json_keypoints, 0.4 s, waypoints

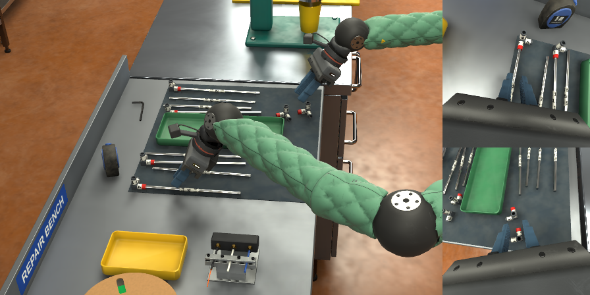R 901 427 947, 29 55 -78, 88 -47 0, 27. L 844 871 918, 40 40 -82, 71 -71 0, 17. Camera -308 1536 1990, 66 -46 -60, -60 -80 -5
{"right": {"points": [865.9, 361.2, 1040.7, 880.3, 438.7, 947.1, 922.1, 416.1, 946.9]}, "left": {"points": [795.3, 823.0, 1017.1, 856.9, 858.2, 918.5, 830.7, 884.3, 918.4]}}

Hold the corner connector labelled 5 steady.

{"right": {"points": [865.8, 360.8, 1041.0, 880.3, 438.3, 947.4, 922.1, 415.7, 947.3]}, "left": {"points": [846.7, 780.9, 1060.9, 909.4, 818.5, 963.9, 882.8, 844.3, 963.8]}}
